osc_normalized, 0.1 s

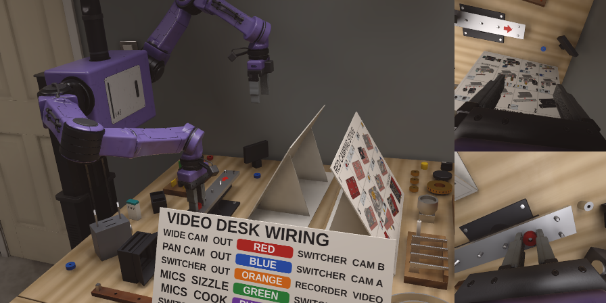R 416 -133 91, 1 0 -100, -20 -98 0, 25. L 520 200 341, 0 0 -100, 0 100 0, 94. Base. Camera 1015 -1233 755, -38 85 -37, 92 38 -8

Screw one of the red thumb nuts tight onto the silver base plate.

[0.000, 0.000, 0.000, -0.001, 0.007, -0.354, 1.00, 0.000, 0.000, 0.000, 0.000, 0.000, 0.000, -1.00, 0.000, 0.000, 0.000]
